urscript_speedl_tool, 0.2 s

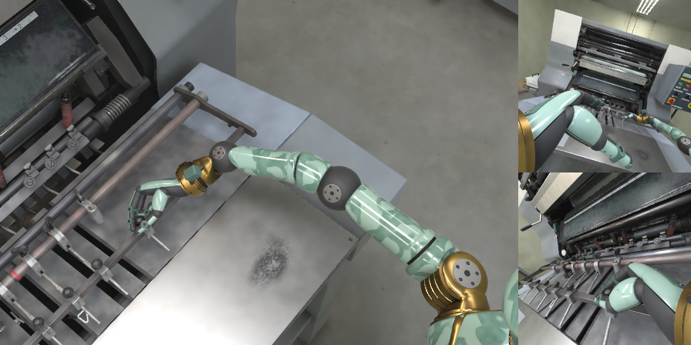R -193 1119 476, -39 35 -85, -83 26 49, 0, tips 14 35 103, 14 48 103, 5 38 52. L 44 830 54, 16 46 87, 98 5 -21, 81, tips 13 10 103, 18 -89 104, 3 -89 105. Camera 2176, 2 88 47, 100 -2 0

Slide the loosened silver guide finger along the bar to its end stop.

speedl(in_tool([0.009, -0.002, -0.010, 0.00, 0.00, 0.00]), a=5) # right
rq_move(255) # right
set_thumb([-0.001, -0.024, 0.002]) # right
set_index([0.000, 0.017, 0.001]) # right
set_middle([0.000, 0.000, 0.000]) # right
speedl(in_tool([0.000, 0.002, -0.001, 0.00, 0.00, 0.00]), a=5) # left
rq_move(0) # left
set_thumb([0.000, 0.000, 0.000]) # left
set_index([0.000, 0.000, 0.000]) # left
set_middle([0.000, 0.000, 0.000]) # left
